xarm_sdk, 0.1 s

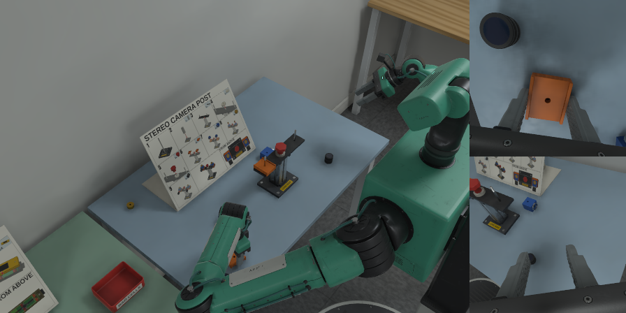R 472 -445 257, 59 45 -67, 61 -79 0, 48. L 475 231 19, 0 -1 -100, 97 -25 0, 48. Base. Camera -154 943 1444, 46 -53 -71, -75 -66 0
right.set_servo_cartesian([471.7, -444.6, 257.1, 179.9, -48.1, 37.7])
right.set_gripper_position(368)
left.set_servo_cartesian([475.1, 230.5, 19.3, 179.9, 0.3, 75.6])
left.set_gripper_position(374)
base.move(0.0, 0.0, 0.0)

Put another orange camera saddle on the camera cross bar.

right.set_servo_cartesian([471.8, -444.6, 257.1, 179.9, -48.1, 37.7])
left.set_servo_cartesian([474.2, 229.7, 25.6, 180.0, 0.3, 75.6])
left.set_gripper_position(297)
